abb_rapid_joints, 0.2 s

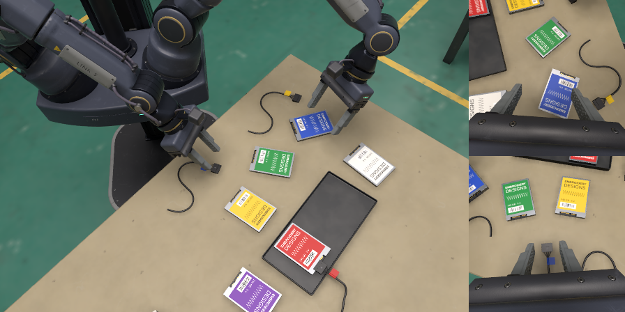R joints -50 53 2 101 -34 14 18, 369 230 62, 24 46 -86, 89 -46 0, 41. L joints 65 22 5 90 13 69 -134, 308 510 77, 21 -46 -86, -91 -41 0, 83. Torso joints 444. Camera 859 308 878, -51 -2 -86, 10 99 -8
T_ROB_R: MoveAbsJ [-49.9,53.0,2.3,100.6,-34.3,13.5,18.4], vmax, fine, tool0;
T_ROB_R: g_MoveTo 41.0;
T_ROB_L: MoveAbsJ [64.9,22.4,4.9,90.3,13.4,68.7,-133.7], vmax, fine, tool0;
T_ROB_L: g_MoveTo 83.0;
Set_torso [444.2];

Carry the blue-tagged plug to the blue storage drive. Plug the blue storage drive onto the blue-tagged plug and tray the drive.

T_ROB_L: MoveAbsJ [66.4,24.3,4.9,87.2,9.0,73.2,-141.7], vmax, fine, tool0;
